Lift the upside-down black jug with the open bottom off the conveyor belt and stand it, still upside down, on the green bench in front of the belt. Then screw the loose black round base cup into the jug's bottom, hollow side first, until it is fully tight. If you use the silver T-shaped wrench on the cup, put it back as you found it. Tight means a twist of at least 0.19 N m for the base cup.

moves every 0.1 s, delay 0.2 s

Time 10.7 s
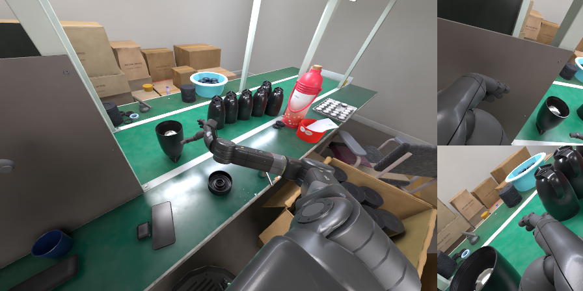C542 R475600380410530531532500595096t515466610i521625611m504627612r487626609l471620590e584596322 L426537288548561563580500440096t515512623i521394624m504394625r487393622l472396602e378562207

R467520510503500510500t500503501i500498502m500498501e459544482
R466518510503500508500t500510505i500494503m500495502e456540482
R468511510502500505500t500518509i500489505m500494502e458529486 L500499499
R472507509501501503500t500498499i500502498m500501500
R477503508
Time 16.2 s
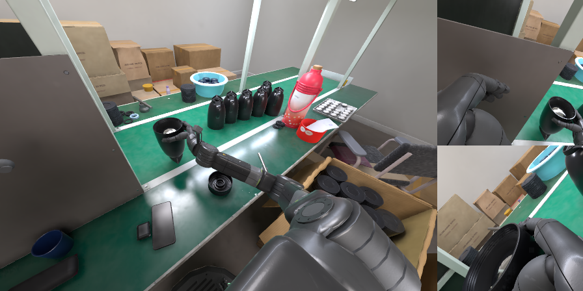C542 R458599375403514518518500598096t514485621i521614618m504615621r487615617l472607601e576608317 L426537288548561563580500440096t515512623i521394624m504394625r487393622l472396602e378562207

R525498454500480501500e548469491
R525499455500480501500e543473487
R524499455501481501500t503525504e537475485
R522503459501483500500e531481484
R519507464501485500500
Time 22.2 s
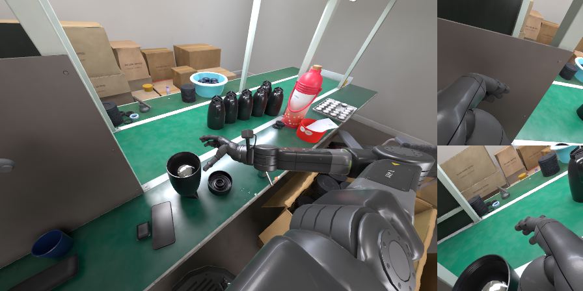C542 R493595344411544487485500599096t516478618i523615620m505617619r488581615l472595604e614563307 L426537288548561563580500440096t515512623i521394624m504394625r487393622l472396602e377562207

Rt500505502l503477460
Rr501499493l500498481
Rr500500498l500500494
R502501500501498497500t499505501i500495501m500494500r500500497l501500497
R507504500504495492500t500511501i500489501m500489500e504497495
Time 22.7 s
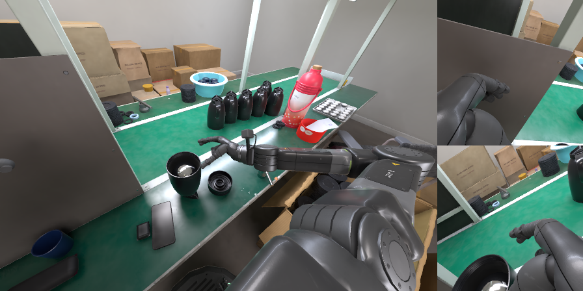C542 R493595344411544487485500599096t515488623i524606624m506606625r490540570l478539562e614563307 L426537288548561563580500440096t515512623i521394624m504394625r487393622l472396602e377562207

R512507500507493487500t500511501i500488501m500488500r500500498e505495493
R515509501509491485500t500512500i500488500m500488500e505495492
R515510501509490484500t500512500i500489500m500488500e505493494
R514509501509490484500t500512500i500489500m500488500e503494496
R514510500508490484500t500513500i500489500m500488500e503497496
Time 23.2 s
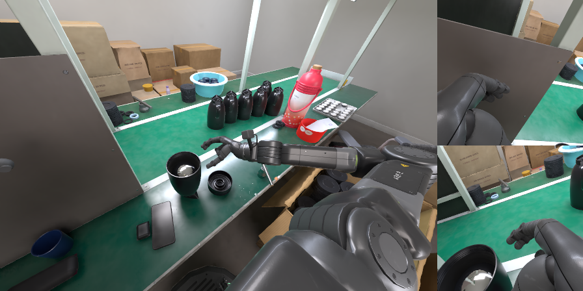C542 R499599344423561482473494596069t515504624i524588626m506589625r490540566l479539559e616561304 L426537288548561563580500440096t515512623i521394624m504394625r487393622l472396602e377562207

R514510499508490484500t500504500i500499500m500499500e502500496
R514510499509490484500t500512499i500495500m500495499r500501498l500501498e502502496
R514509499509490484500t500501500m500497500r500501500l500501500e501504497
R513511500509490484500t500504500i500496500m500496500e500505499
R512512500508490484500t501514498i499491499m500491499r500500498l500500499e499506501
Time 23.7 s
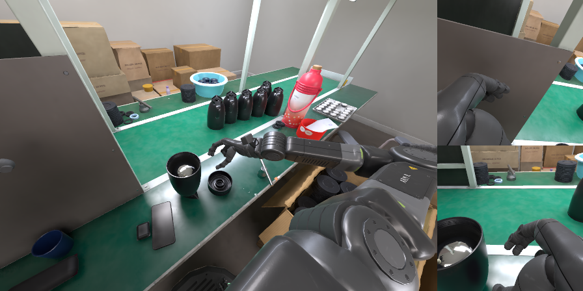C542 R506605344444581482456490589044t515519624i524578626m506578625r490540565l479540558e617561303 L426537288548561563580500440096t515512623i521394624m504394625r487393622l472396602e377562207

R511512500509490484500t500499500i500499500m500499500r500499500l500499501e498503503
R509513499509490485500e498502504
R507515498509490485500r500500501e495500508
R504516498508491485500e493498512
R501519498508491484500e489496518
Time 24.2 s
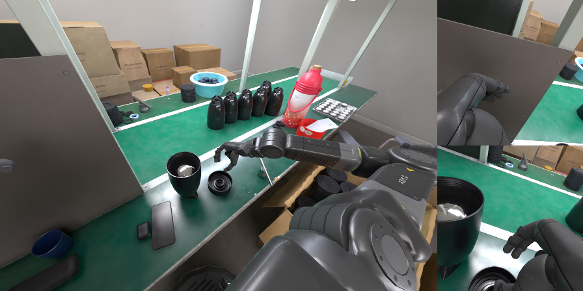C542 R513612344469594487440491579042t515518624i523576626m506576625r490540566l479539560e616562304 L426537288548561563580500440096t515512623i521394624m504394625r487393622l472396602e377562207

R498520498509491484500e485491523
R496521498508491485500e483487526
R494520497508491486500
R495516498506493490500
R496508498
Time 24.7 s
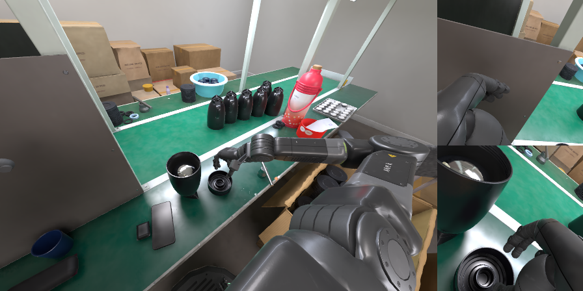C542 R513622344495600497427498569044t515517624i523576626m506576625r490540566l478539560e610557315 L426537288548561563580500440096t515512623i521394624m504394625r487393622l472396602e377562207

hold
R500499499
hold
R500500499
R499507500500500499500
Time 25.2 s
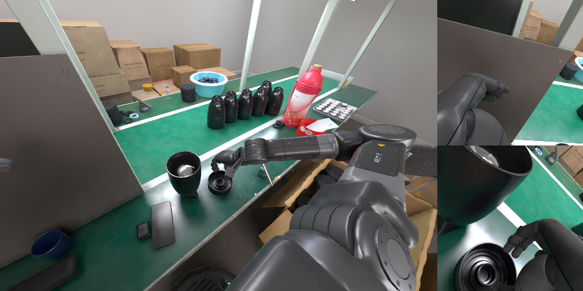C542 R513625344499600500425499566044t515517624i523576626m506576625r490540566l478539560e607555318 L426537288548561563580500440096t515512623i521394624m504394625r487393622l472396602e377562207

R499516500e490491511
R499525501e484484517 Le500499498
R499529501e479480521
R499528501e477482521
R499526499e478487520
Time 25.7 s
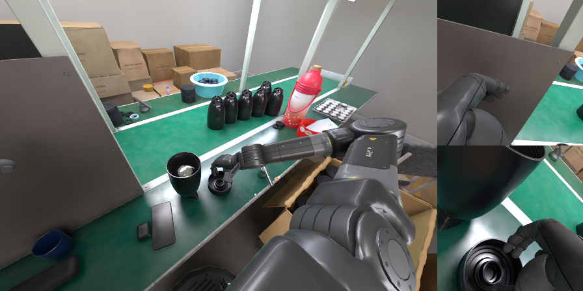C542 R512633344500600500425500566044t515517624i523576626m506576625r490540566l478539560e602551323 L426537288548561563580500440096t515512623i521394624m504394625r487393622l472396602e377562207

R500521499
R500514499
R500507499
R499502499500500500500
hold
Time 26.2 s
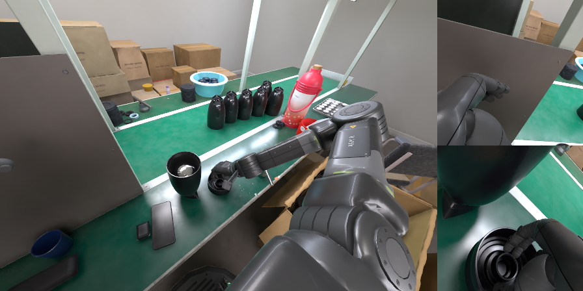C542 R513642344500600500425500566044t515517624i523576626m506576625r490540566l478539560e595547329 L426537288548561563580500440096t515512623i521394624m504394625r487393622l472396602e378562207

hold
hold
Rt500506500i500494500m500495500
hold
Ri500494500m500495500
Rt500504500i500494500m500501500
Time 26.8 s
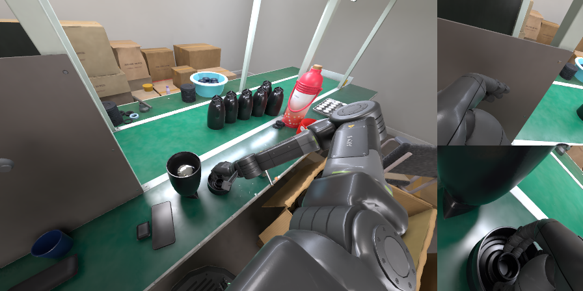C542 R512643344500600500425500566036t515521624i524572626m506573625r490540566l478539560e594547329 L426537288548561563580500440096t515512623i521394624m504394625r487393622l472396602e377562207

Rt500506499i500496499m500497499
Rt502522494i499489497m500489496r500500498l501501498
Rt503534487i498483494m499483493r500500497
Rt503527491i498486496m499487495l501500497
Rt503527491i498485496m499485495r500500497l501500497
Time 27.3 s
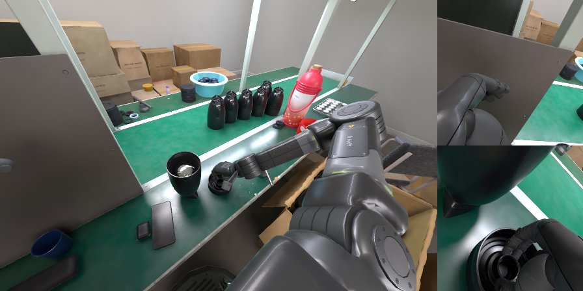C542 R512643344500600500425500566030t515524624i524569625m506571625r490540564l479539558e594547329 L426537288548561563580500440096t515512623i521394624m504394625r487393622l472396602e377562207

Rr500500497
Rr500500497l500500498
Rm500486496r500500497l500500498
hold
R500498499r500501497l500501498
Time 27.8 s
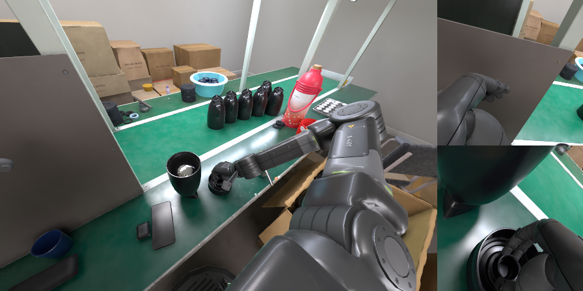C542 R512643344500600500425500566030t515524624i524568625m505571625r490540560l479539555e594547329 L426537288548561563580500440096t515512623i521394624m504394625r487393622l472396602e377562207

R500491499e500492499 Le500501500
R500483499e501485497
R500470500m500486495r499501499l500501498e507481492 Le500500499
R500463500499500501500e514481486
R500460499497500502500e514479484
